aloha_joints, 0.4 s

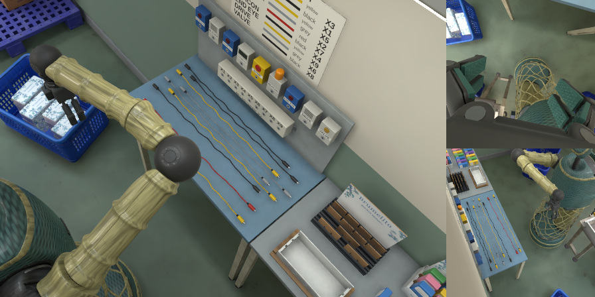R joints 116 -3 98 105 117 89 -70, 396 307 1204, 0 0 -100, 0 -100 0, 112. Torso joints 651. Base. Camera 325 -550 2272, 33 37 -87, 81 -58 6
[2.028, -0.058, 1.706, 1.841, 2.037, 1.545, -1.217, 1.00, 0.651, 0.000, 0.000, 0.000]

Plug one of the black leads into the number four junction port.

[2.022, -0.058, 1.702, 1.834, 2.036, 1.546, -1.225, 1.00, 0.651, 0.012, 0.000, 0.022]
